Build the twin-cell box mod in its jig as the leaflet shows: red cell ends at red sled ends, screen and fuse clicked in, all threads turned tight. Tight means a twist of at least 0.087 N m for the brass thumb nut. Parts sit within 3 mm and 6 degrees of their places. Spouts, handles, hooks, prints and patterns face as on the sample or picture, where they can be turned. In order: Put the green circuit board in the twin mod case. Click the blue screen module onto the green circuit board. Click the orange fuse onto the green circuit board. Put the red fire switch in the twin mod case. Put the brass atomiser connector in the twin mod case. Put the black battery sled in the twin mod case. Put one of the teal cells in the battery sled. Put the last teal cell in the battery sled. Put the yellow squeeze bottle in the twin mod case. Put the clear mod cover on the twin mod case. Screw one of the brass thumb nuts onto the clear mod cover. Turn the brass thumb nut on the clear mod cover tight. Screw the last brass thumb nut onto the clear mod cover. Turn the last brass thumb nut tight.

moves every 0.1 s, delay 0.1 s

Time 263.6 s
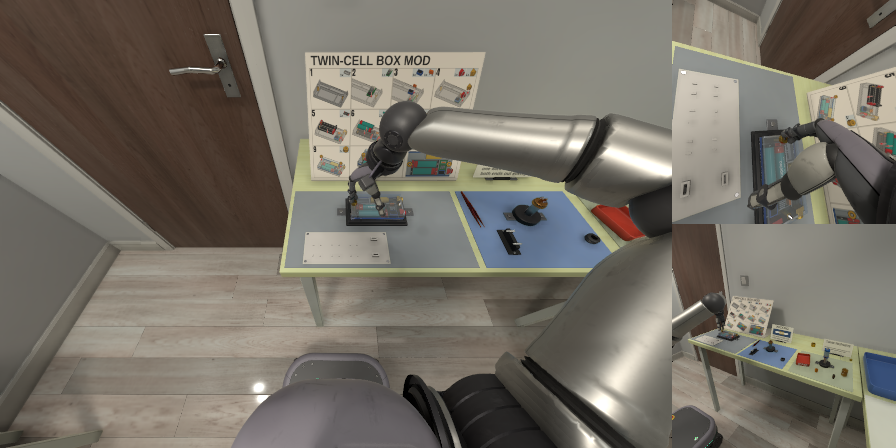C555 R515597332518595473448533579080t513493604i520585606m505587605r492534555e578536281

R478505495498573499500e454466500
R478505500498573500500m501500501e448471503
R479505505498573500500e444478506
R480505509498573500500e444486509
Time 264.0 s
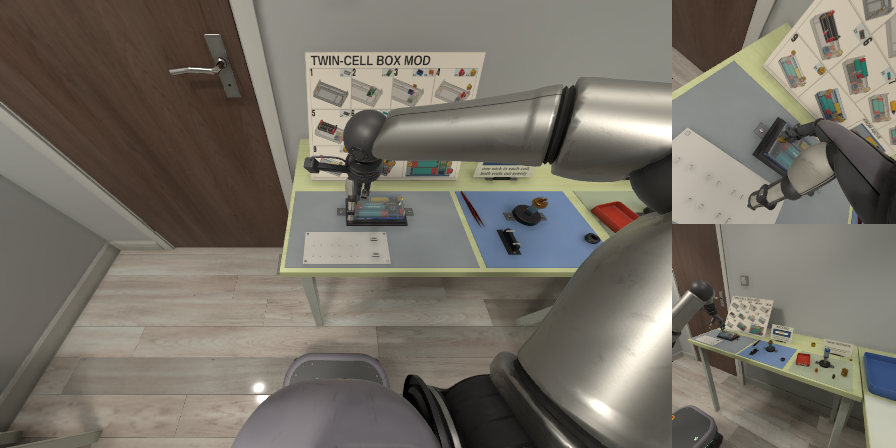C555 R507597331490594468525533591080t513493604i520585606m506587605r492534555e565524280

R482505513499574500500m500500501e446494511
R485505516499574501500e450501513
R490505519499574501500m499500501e455508515
R494505520499573501500e462513516
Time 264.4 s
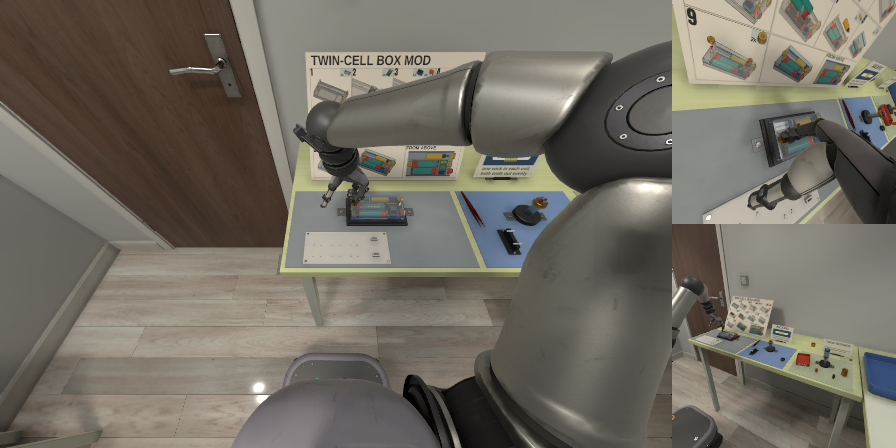C555 R501597336470594487586533540079t513493604i520585606m507586605r492534555e547520282

R499505521499573501500e469517517
R501504520500569502500m498501501e477517516
R502500514500549502500
R500497507500526502500m498502501
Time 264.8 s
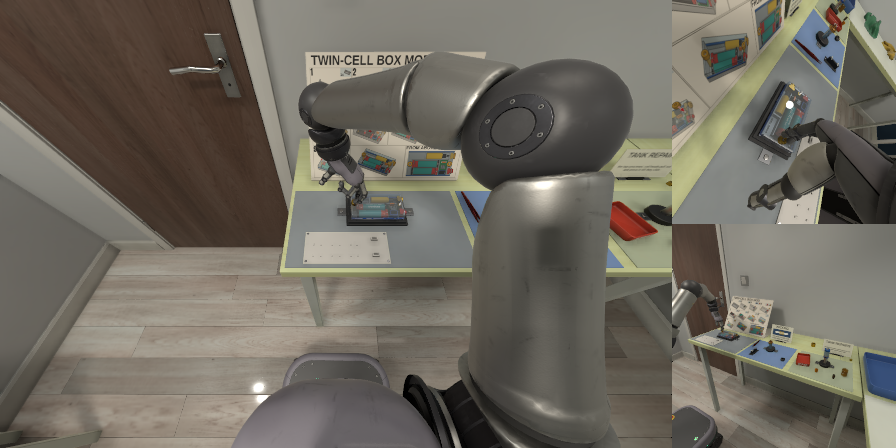C555 R501597344470594513587533463079t513493604i520585606m506585605r492534555e535524287

R499497502
hold
Rm500499500
Rm501499499
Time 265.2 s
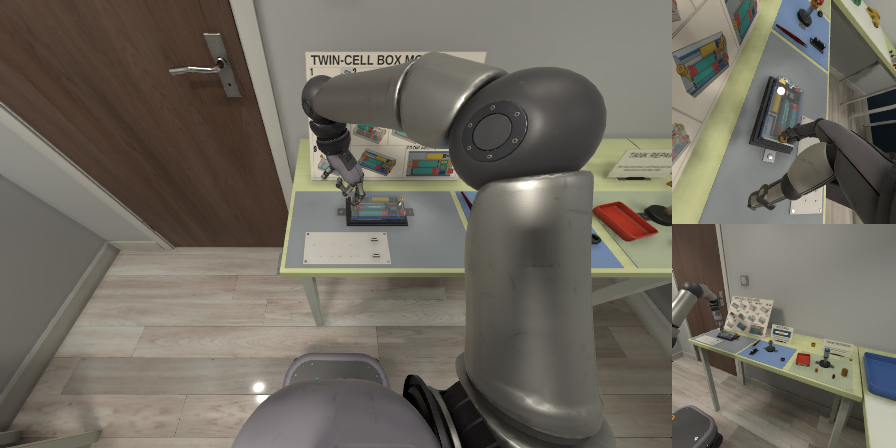C555 R501596345471594517581534452080t513493604i520585606m504587606r492534555e533526288

hold
R499499498500497499500t500506501i500497500m501499499
R498499493500478498500t500514501i500490500m500491500
R498499486499457496500i500490500m500488500e508489490
R500499482499440495500t500511500i500491500m500488500e516486487
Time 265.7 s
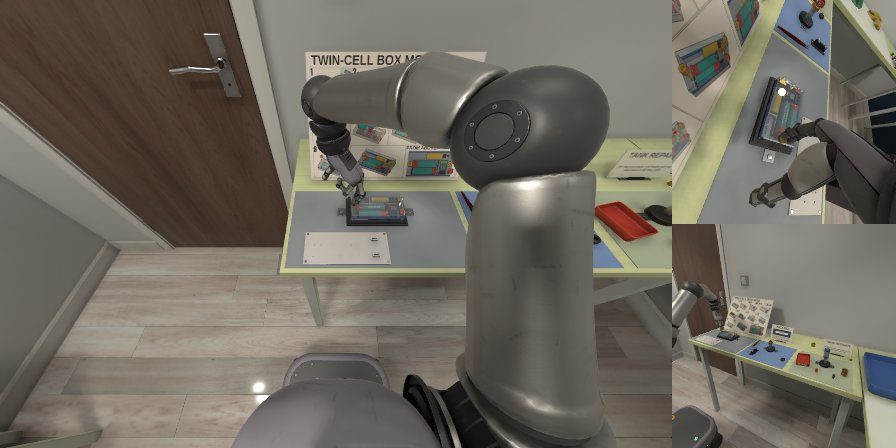C555 R501596344470594516584534457071t513499605i520581606m505584605r492534555e533525288

R503500481500435494500t500509500i500490500m500488500e522485485
R506501483501433494500t500511500i500490500m500488500e527486484
R508502485502433494500t500511500i500491500m500488500e532488484
R511502488503433495500t500510500i500488500m500488500e539492485
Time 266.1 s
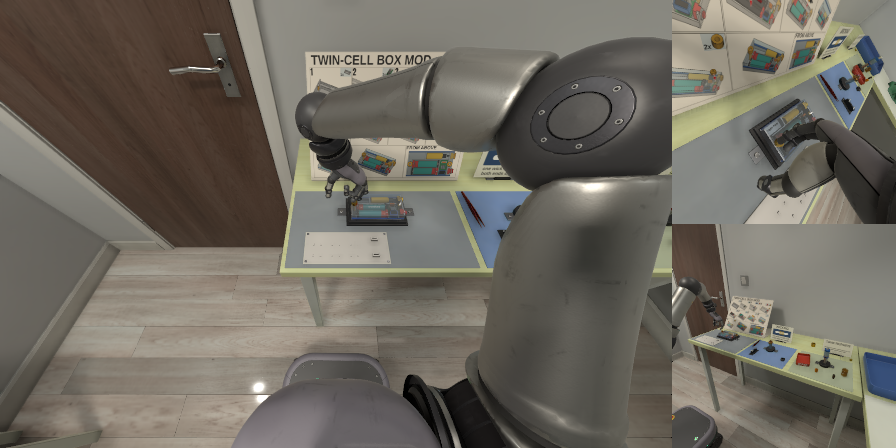C555 R502596338473596494593528524043t513512605i520568606m505568606r492534555e540520283

R512502491504434495500t500504500i500493500m500497500e544496486
R513502494504434496500t501511497i499492498m500494498r500500499e550503488
R512502497505433497500t500503499i500495499m500496499r500500501e554511490
R512502500505433499500t501510497i500493498m500494498r500500499e558520493
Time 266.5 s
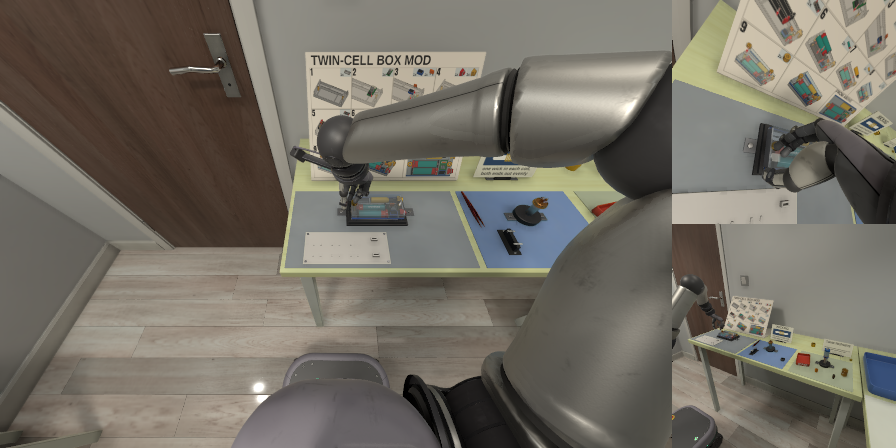C555 R506597334489598482549521585024t513522605i520557606m505558605r492534555e554518278

R511502503506433500500t502521492i499488497m500490496r500500498e558529496
R509502505506433501500t500499501i500500501m500500501r500500501e556538500
R507502507506433502500t500503500i500499500m500498500r500499500e549546504
R505502508505434503500t499488504i501506502m500504503r500500501e540551509
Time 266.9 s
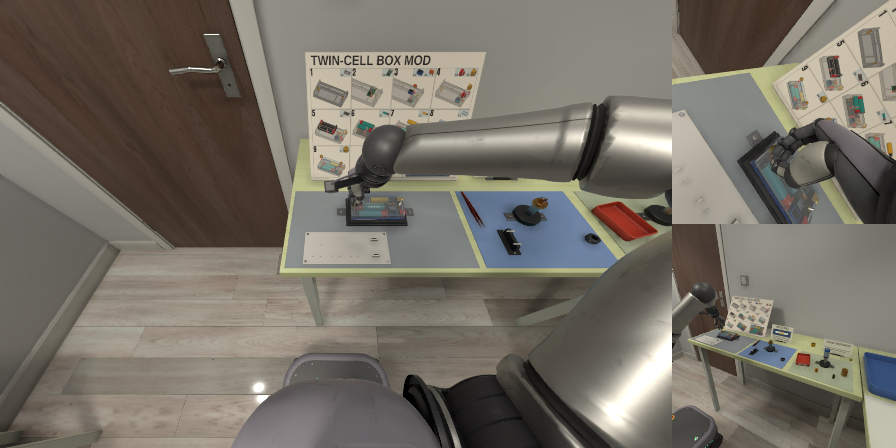C555 R511598335503599486472514595000t514537600i519548603m505550602r492534554e573527276

R503502508505435504500e528552514
R501502508504435505500t499493502e515549519
R499503507503434505500e501543525
R497503505502433506500m500501500e487537531
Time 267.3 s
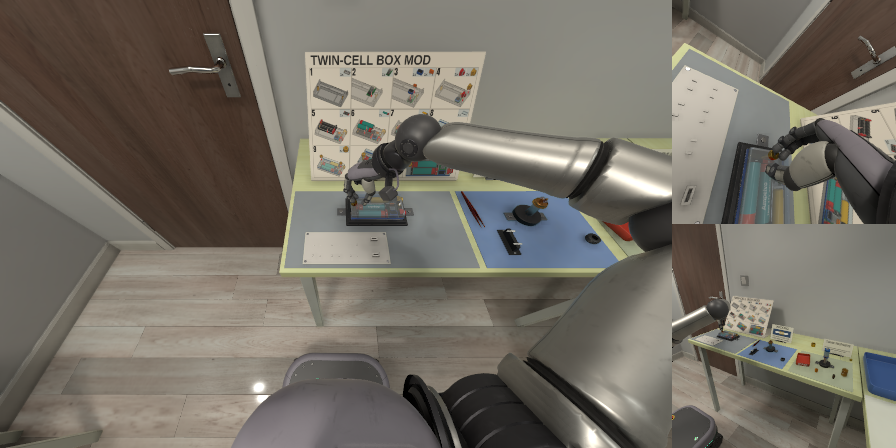C555 R512599338506600496413508549015t513526604i520553605m505553605r492534555e585544280

R495502504501432506500e475530534
R494502502500432507500
R494502501499434506500
R495505499498452505500
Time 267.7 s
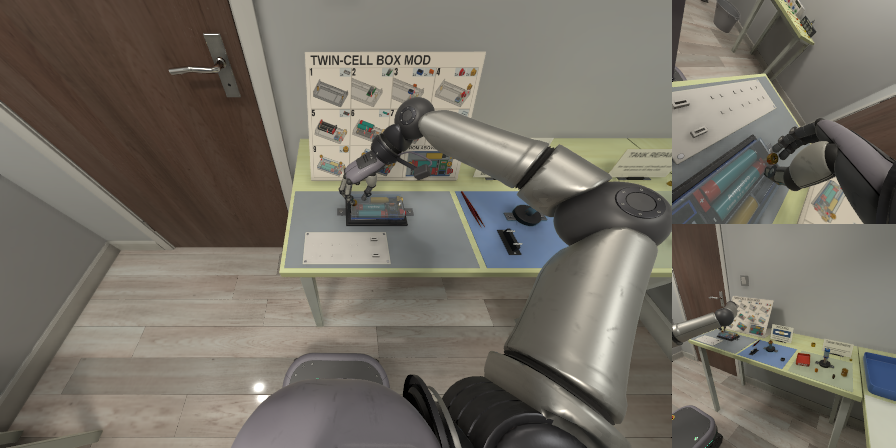C555 R511600340501600500404501473017t512524605i520554605m505554605r492534555e578555291

R497508499499474502500
R499508499
R500506499
hold
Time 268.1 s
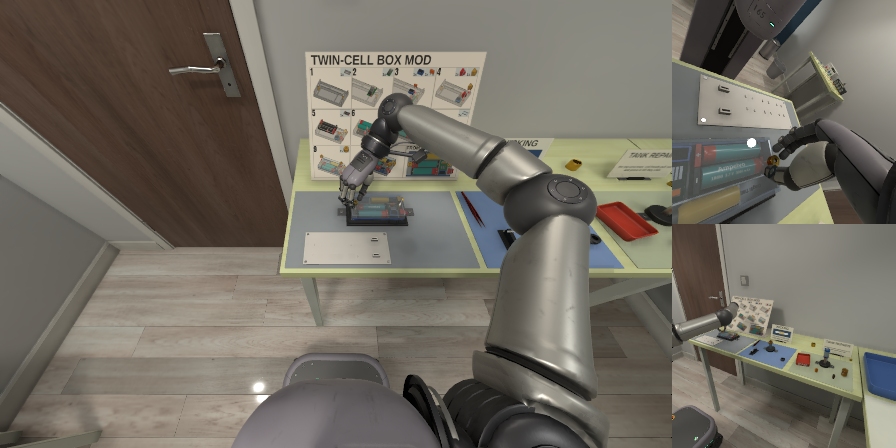C555 R510602340497600497424496436017t512524605i520554605m505554605r492534555e569559298

hold
Rt500504500i500497500m500497500
Rt500506500i500495500m500495500
Ri500495500m500495500
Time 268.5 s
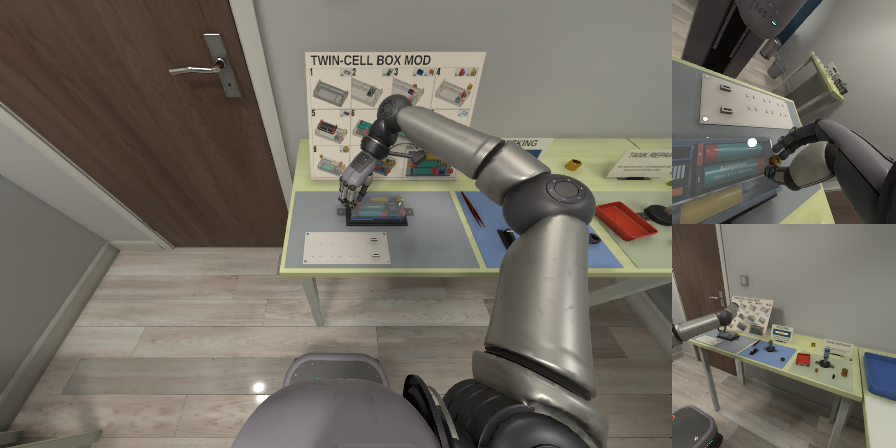C555 R510603340497600498424497436015t512525605i520552605m505553605r492534555e569559298

Rt500506500i500494500m500497500
Rt500506500i500494500m500500499
Rt500502499i500497499m500498499
Rt501508497i499497498m500495498
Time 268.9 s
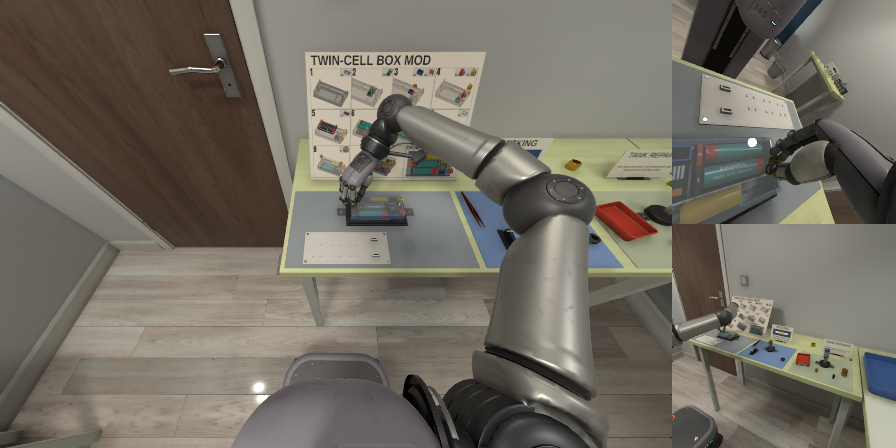C555 R510602340498600498424497436008t512529606i521547606m505552606r492534555e569559298

Rt502514494i498495497m500492497r500500498
R499502499500502500500t502519493i498493497m499490496
R499502499500517500500r500500497
R499502499500536500500
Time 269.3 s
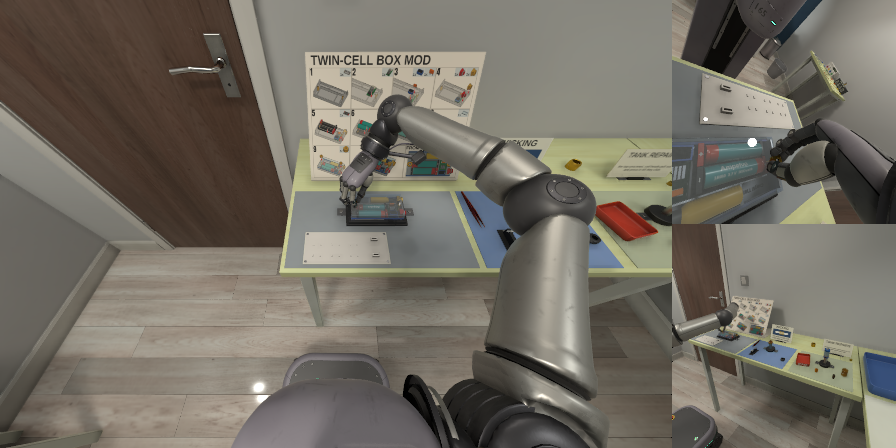C555 R510603340497600498423497436005t513530604i520546605m505550605r492534553e569559298

R499502499500551500500r500500498e540495473
R499502499500557500500r500500498
R499502499500558500500
R498502499500558501500t506516494m500489495r500500498
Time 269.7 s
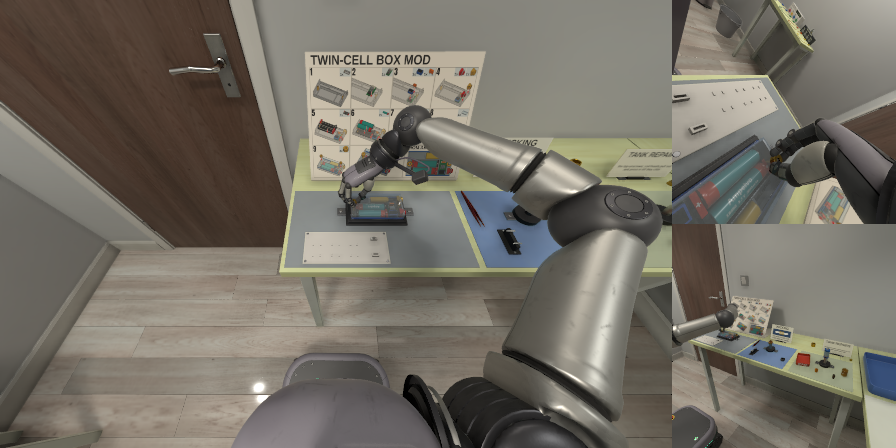C555 R510603340498600500401498487004t509531604i520546605m505551606r492534551e579556291

R498501499500558501500e517471471
R498501499500558501500t508515494r500501498
R498501500500555501500
R499501501501552501500t510516494i499498499r500501498
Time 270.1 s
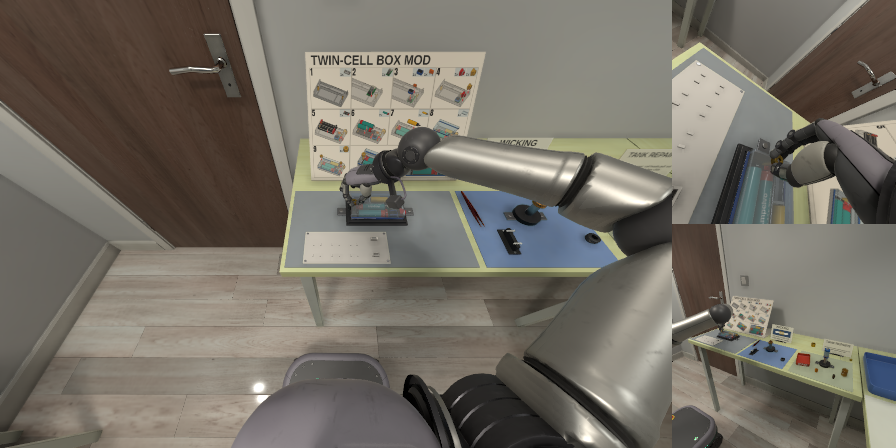C555 R510603339498600501415498552004t509531604i519542603m506554607r492534549e586547281

R500501502501549501500t505516494i499498499m498487494
R502501502501549500500
R504501502500549500500r500501499e458463497
R506501502500553500500e458474503
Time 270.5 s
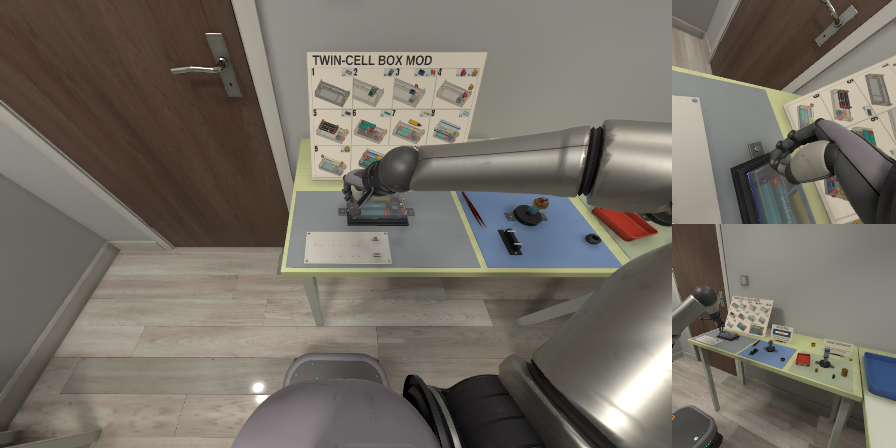C555 R509603339498600503456497590000t513537602i519543604m506554607r492535547e576528276

R507501502500556500500t501510496e455481507
R509502502500559499500e449484510
R510502501500560499500i499495498e445488510
R512503500500561498500m497488495e443493510
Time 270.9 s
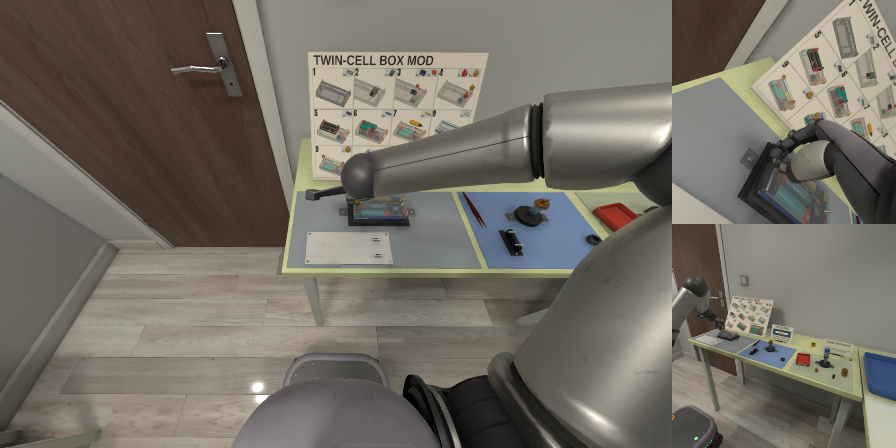C555 R508602340499600503517497599000t512540601i519544604m508552606r492536547e561520278

R513503498500561498500m497489496
R507502496500560499500t500505497i499495498m499492497
R504502495500556499500t498508496i499493497m499491496e459511515
R503502495499540500500
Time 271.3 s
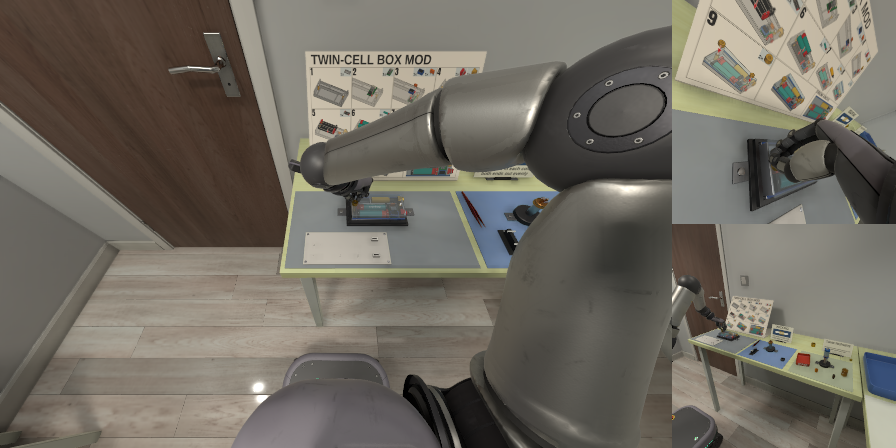C555 R509602340502600503576496565000t517538602i519546605m506550606r492536547e542519281

hold
Ri498494498
R502502494500502499500
hold
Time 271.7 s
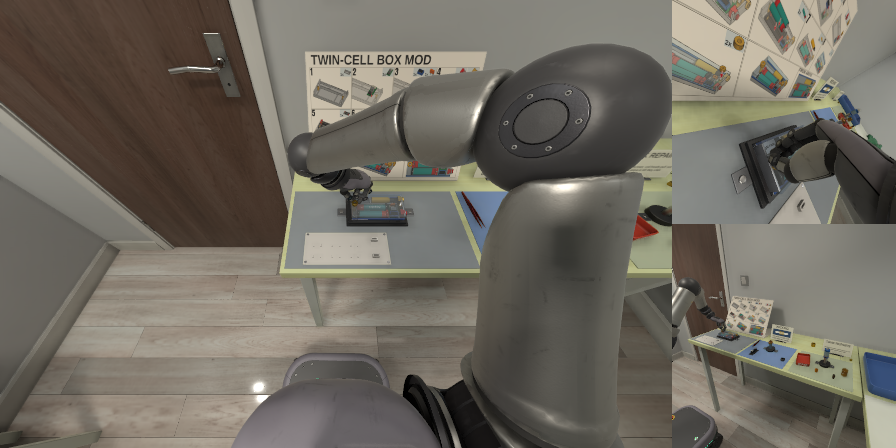C555 R509603340503600502590497543000t518538602i520545605m505551606r492536547e535521284

hold
R501502496t497507497i499495498m500492497
R500501497t499502499i500498499m500497499
Rt500499500i500501500m500501500
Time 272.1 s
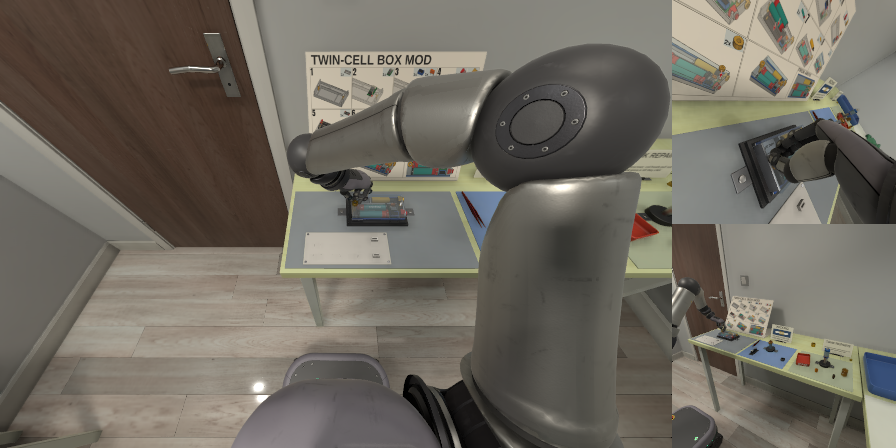C555 R509603340503600502590496543000t518538602i520546605m505551606r492536547e535521284

Rt500498500i500502500m500502500
R500498498t499496501i500503500m500503500
R500494498500497500500t498495501i500504500m500504500
R499490497501480499500t495482502i500514500m500511499r500499504
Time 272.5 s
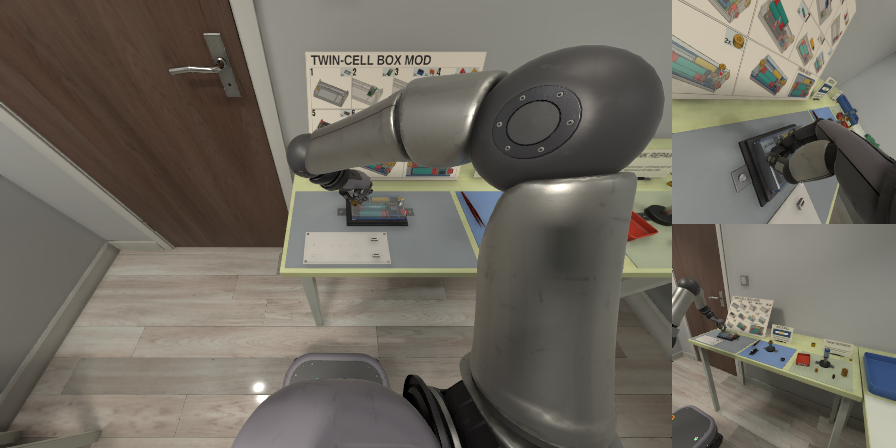C555 R509603340504600501590496542003t520536602i520549605m505555606r492536547e534522284

R497488495501460499500t493472501i500520500m500514499e526484482
R497490493502445498500t495479501i500516500m500510499r500499504e539483478
R497494491503440498500t497489501i500508500m500505500r500499505e548488478
R499497490503439499500e555494478
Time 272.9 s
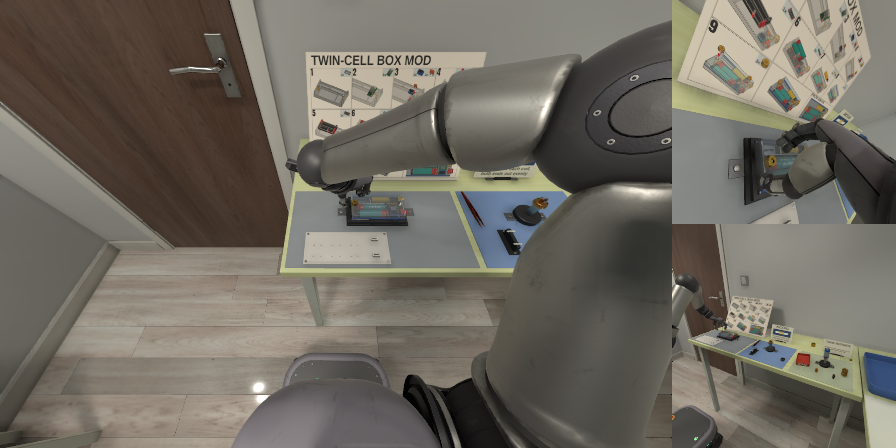C555 R508599339504600505562494578043t513512604i520567605m505567605r492535551e541517280

R501499490503439499500r500499504e561502479
R505499490503439500500e567510480
R507499490504440500500e565517480
R507501492503450501500e553518484
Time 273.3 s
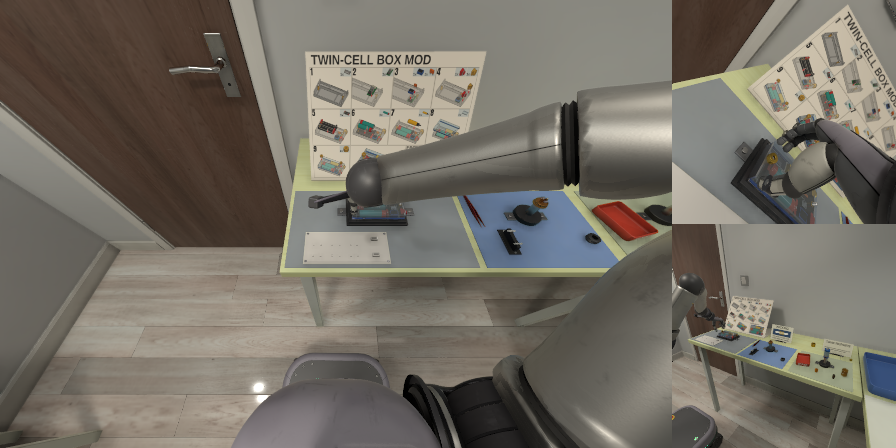C555 R509599336499600510494490599045t512511605i520568605m505568605r492534555e561517273

R506503495503461501500e535514488
R505505497501469501500e515505491
R505505498501472500500e511504494
R504503499501477500500e513508498
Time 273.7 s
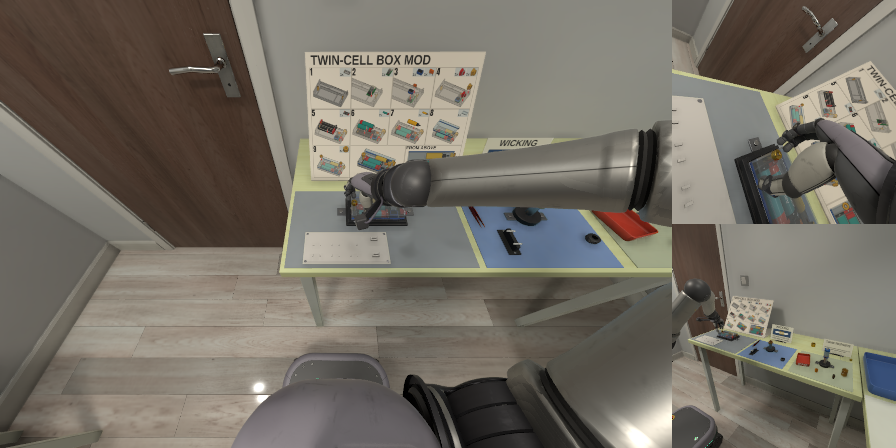C555 R511600334493599510449488585045t512511605i520568605m505568605r492534555e575522268

Re513510500
R501500500501494500500
hold
hold
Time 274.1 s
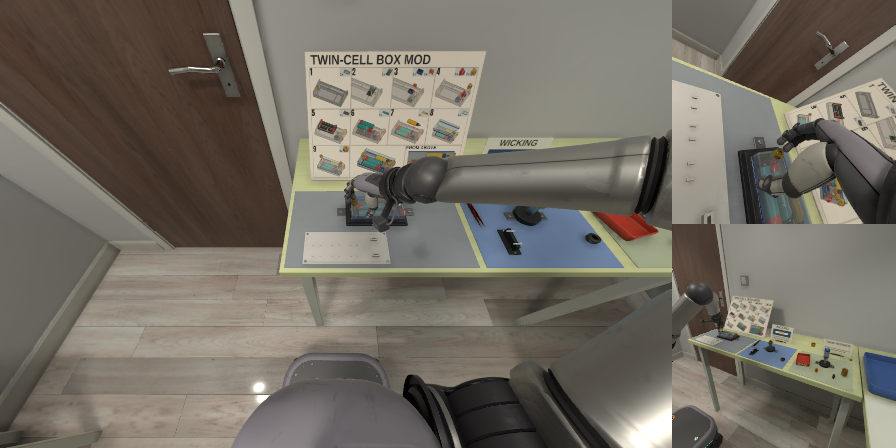C555 R512600334491599510436486576045t512511605i520568605m505568605r492534555e578524267

R499500500
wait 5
R499500500
hold
hold
R498501500
R498503500
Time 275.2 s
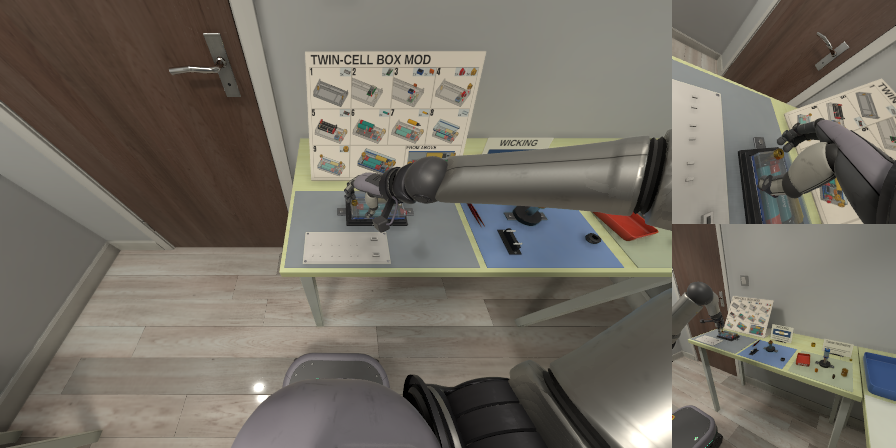C555 R512601334491599511436486576045t512511605i520568605m505568605r492534555e579524267

R498504500
R499506500
R500509500e497500505
R501514500500501500500e500504507
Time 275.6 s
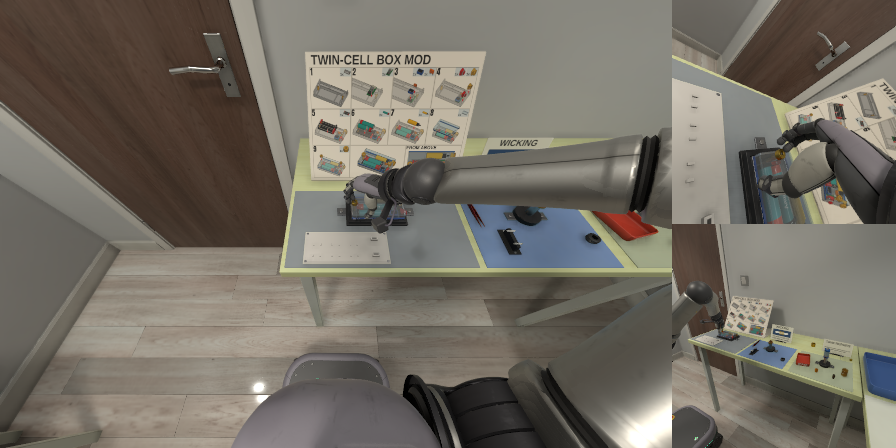C555 R512601334491599511436486576045t512511605i520568605m505568605r492534555e577524268

R501515500499504500500e503508508
R501514500498509499500e506511508
R500513500497519499500m500500503e509516511
R499512501496528499500
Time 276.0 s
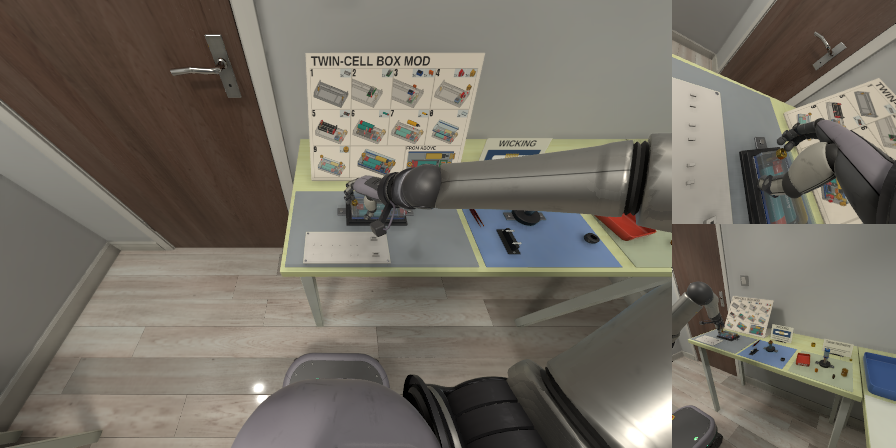C555 R512603335490599514439483577045t512511605i520568605m506569603r492534555e579525270

R496512500497538499500m499499504
R494512501497544500500m498498505
R493512501497547500500m498498505
R493511502497548500500m497497504
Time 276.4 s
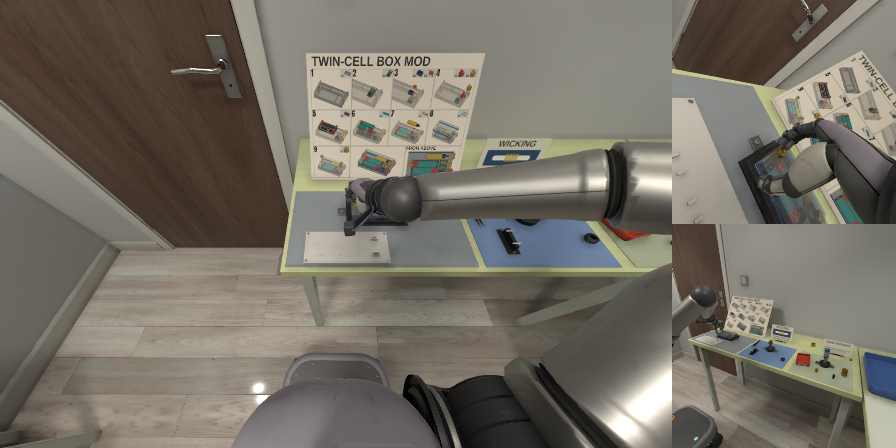C555 R510603335495599516472483594046t512511605i520568605m507570604r492534555e578528275

R494512502496549500500
R494512504496549500500
R495513504496549500500
R496513504496547501500m496498503e449508523
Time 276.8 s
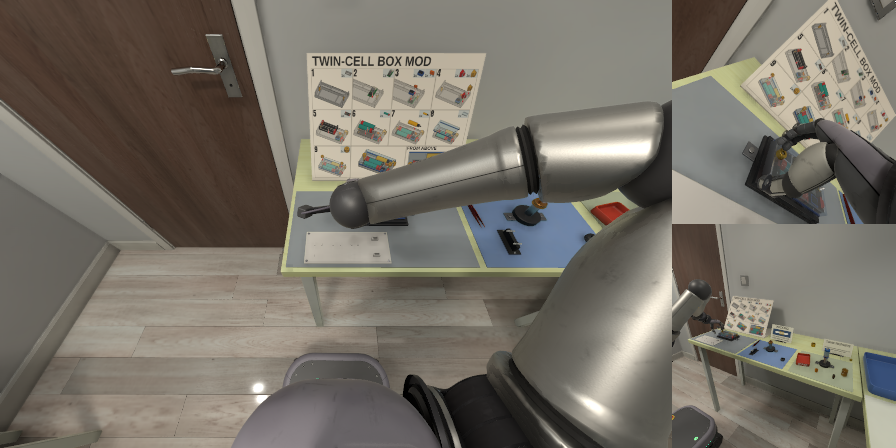C555 R507602336503598517526483595045t512511605i520568605m508569605r492534555e560523282

R499512502496534501500
hold
Rm495497503
hold
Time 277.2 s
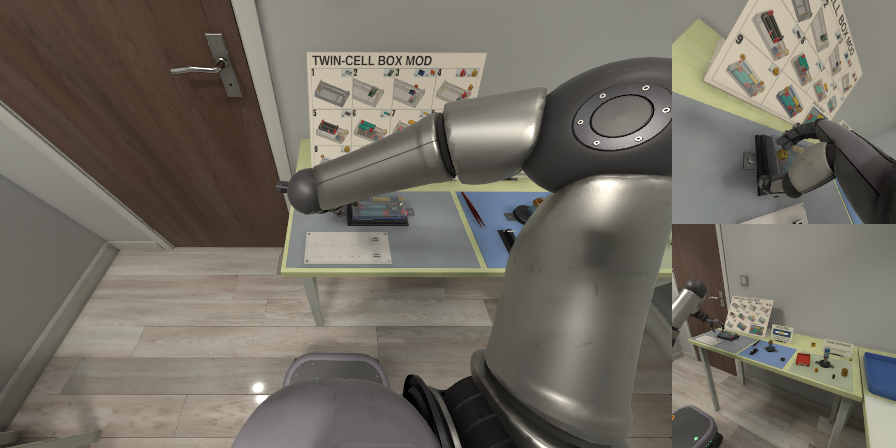C555 R505602337509599515562483577045t512511605i520568605m508569605r492534555e546524287

R505513497496502501500
Rm494496502
R506512497
R505510498m494496502
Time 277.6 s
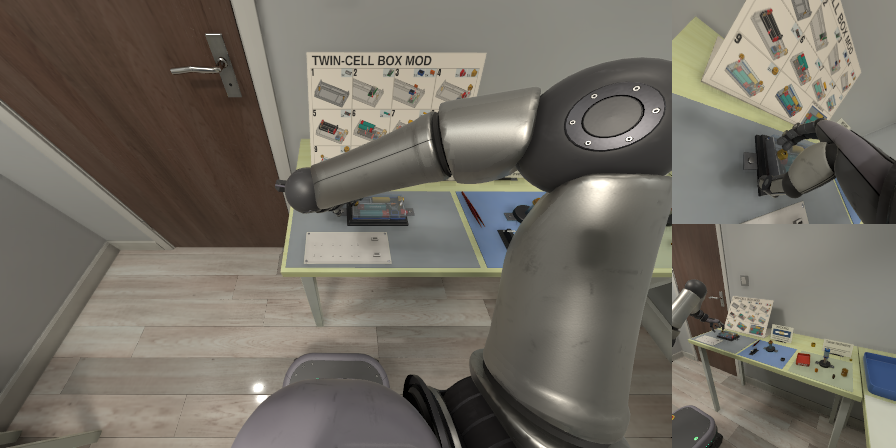C555 R505602337510598514562483576045t512511605i520568605m507570606r492534555e546524287

R504508498m494495502
R502504499m494495502
R502499498
R502495498
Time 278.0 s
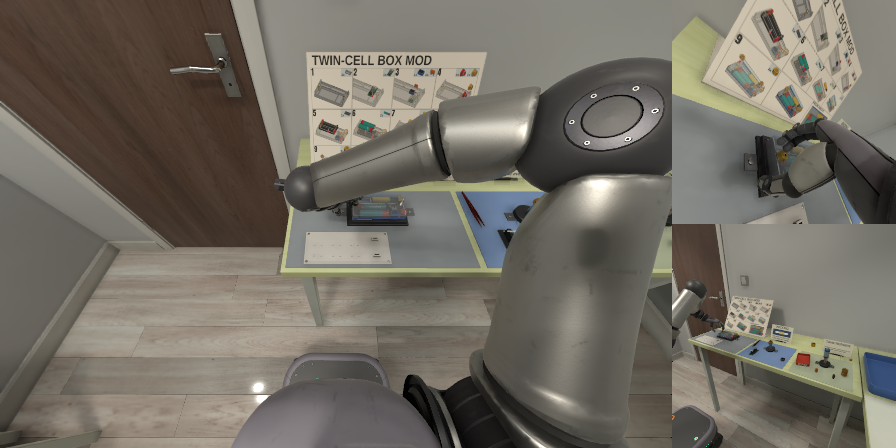C555 R504602337510599514562483576045t512511605i520568605m505569606r492534555e545524287

R503492497498501501500m496495500
R501487498499497501500m499496499
R500483497499494500500m501498498
R500487498500494500500m504502498
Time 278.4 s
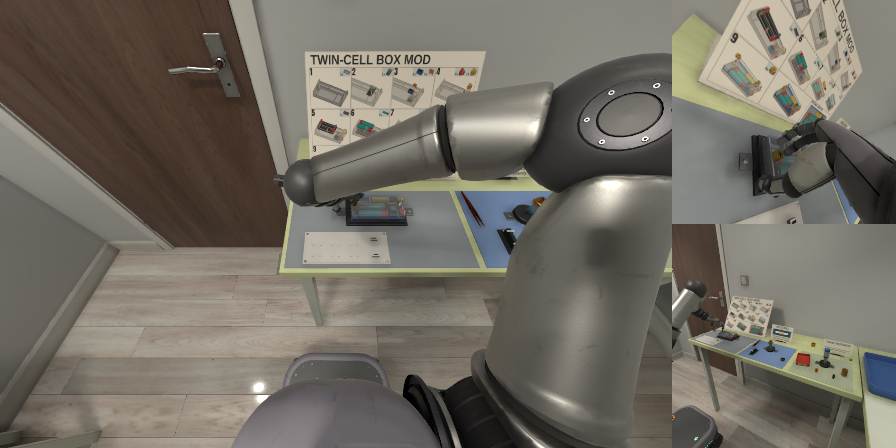C555 R504600337509599511562486577043t512511605i520568605m500565607r492534555e546523285

Rm504504499
hold
Rm502502500
hold
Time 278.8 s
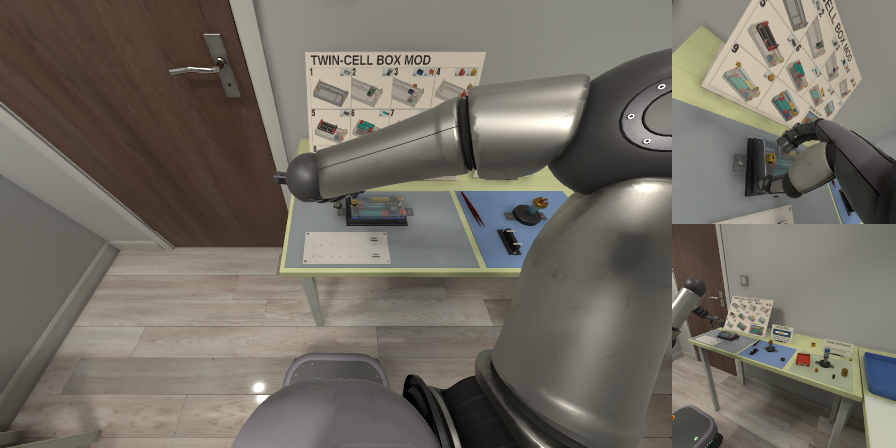C555 R505596336508599512558486580044t512511605i520568605m504568605r492534555e548521283

R501499499t500504500i500496500m501496500
R509499499499501500500t500507500i500492500m500492500
R520497498499502500500t501511499i499494500m500494499r500500499e519500495
R536496496499504501500t500502500i500498500m500497500r500501500e531500490
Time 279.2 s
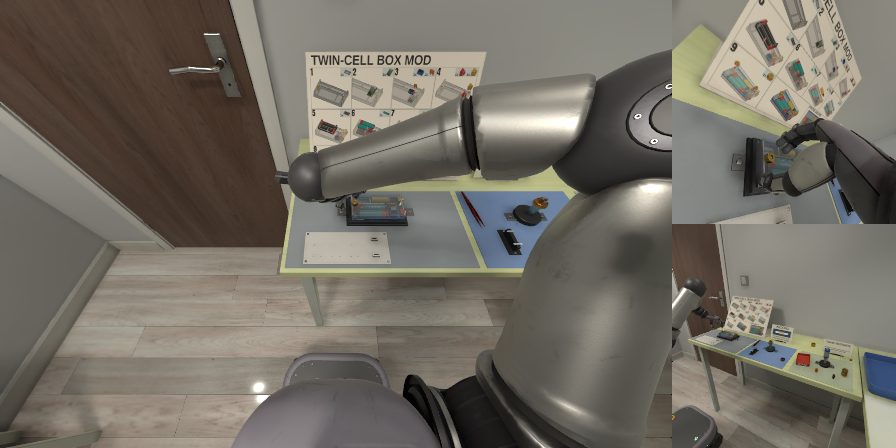C555 R506596336508599511559486580035t513515605i520563605m505563605r492534555e549521283

R549494495500506501500t500504500i500496500m500496500r500500501e541500484
R559493494500507500500t501515496i500492498m500492498r500500499e547500478
R563492494500507500500t500503500i500497500m500497500r500499500e549503474
R564492493499507500500t501511497i499495499m500495498r500500499e549506471
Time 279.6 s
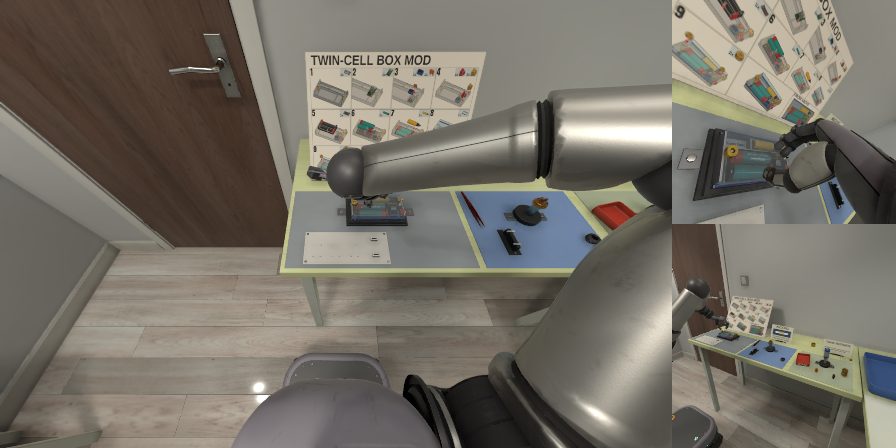C555 R523594335508599510564487576018t513525603i520557604m505557604r492534555e561521278

R564492493499507500500t499494501i500502501m500502501r500500501e548510468
R564492494499507500500e545513467
R563493494499507500500e543517466
R563493495499508500500e544526469
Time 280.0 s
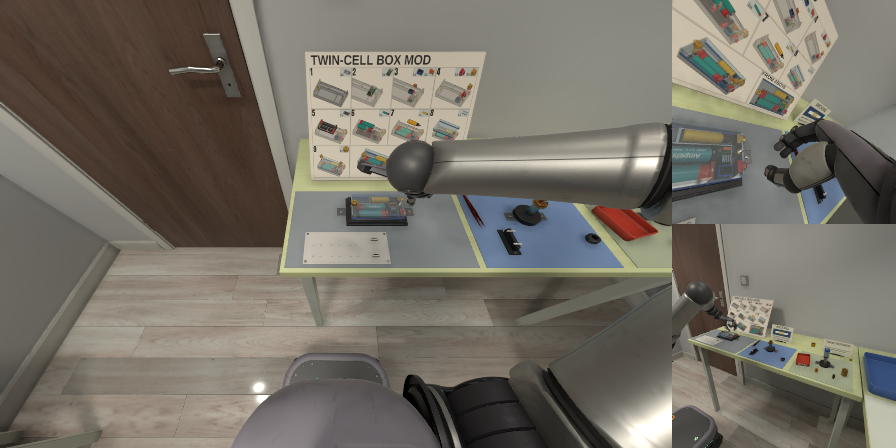C555 R545592333508599509570488570022t513523604i520557605m505557605r492534556e578524268

R563494496499508500500e547540473
R564494498499508500500e548552476
R564494499499508500500e543558479
R564494499499508500500e534555479
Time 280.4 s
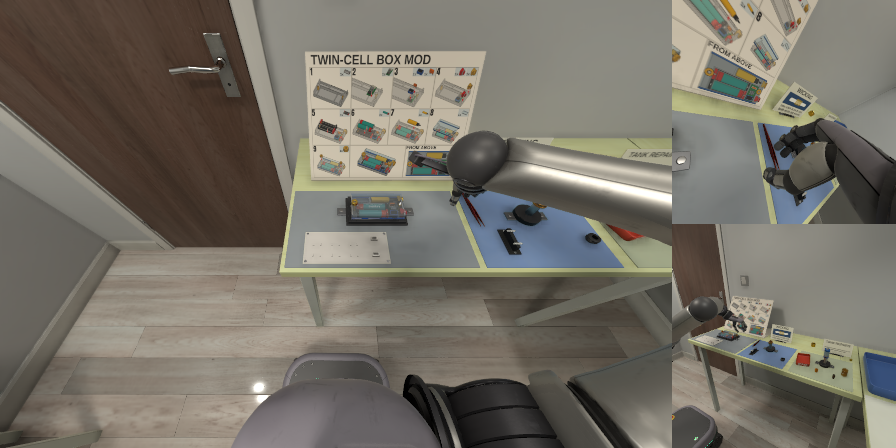C555 R567589332508599507576489564024t512521604i520558605m505558605r492534556e594536257

R564495499500509501500e525549480
R564495499500509501500e518542481
R564495499499509500500e513535484
R564494499499508500500e509530487
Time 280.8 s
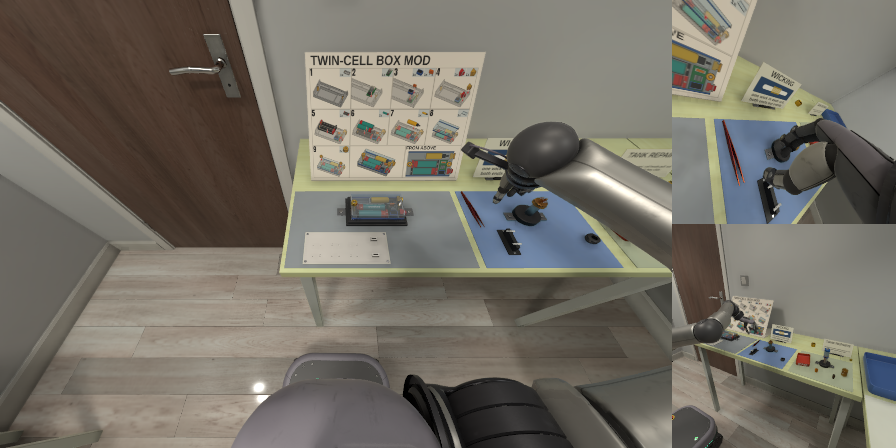C555 R590588331507600506582491556024t512521604i520558605m505558605r492534556e604554250

R564494499499508500500
R564495500500509501500
R564498500500510501500
R561506502500514501500
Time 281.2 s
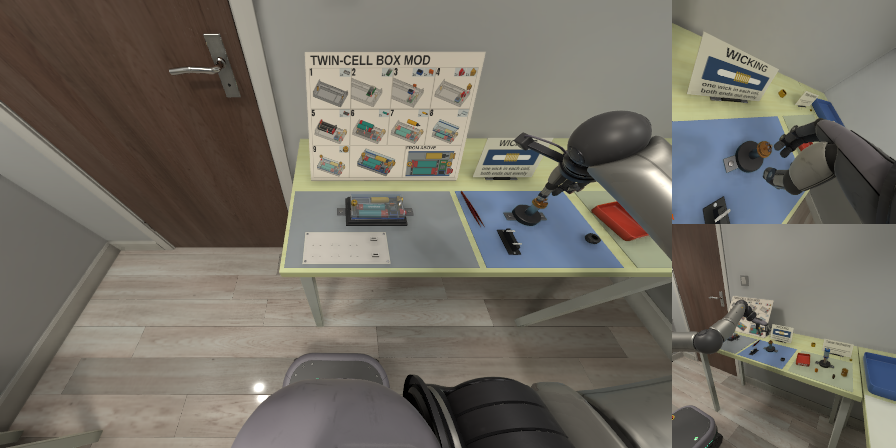C555 R612586331506600504588493547024t512521604i520558605m505558605r492534556e607562247

R556515504499517501500
R543519506499517501500
R530517506499514500500
R516511504500509500500
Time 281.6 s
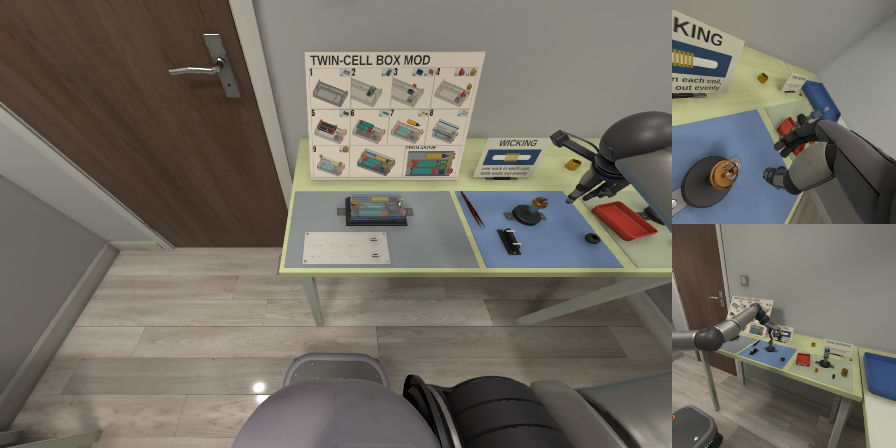C555 R631591332505600501595495530024t512521604i520558605m505558605r492534556e606561248

hold
hold
hold
B500499500
B502495500
